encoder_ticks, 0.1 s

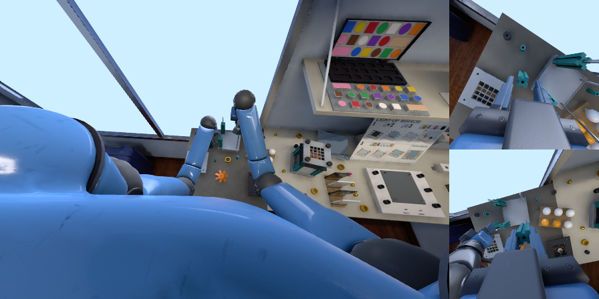R joints -34 29 94 -8 -107 23, 555 67 321, 29 4 -95, 13 -99 0, 25. L joints -1 7 93 -9 -86 33, 536 243 143, 25 16 -96, 53 -85 0, 44. Torso joints 830. Base. Camera 90 17 935, 43 12 -89, 28 -96 0
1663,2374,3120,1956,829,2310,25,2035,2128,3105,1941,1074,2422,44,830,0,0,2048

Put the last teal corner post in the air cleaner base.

1663,2369,3119,1957,835,2311,0,2036,2127,3079,1939,1100,2431,44,830,0,0,2048
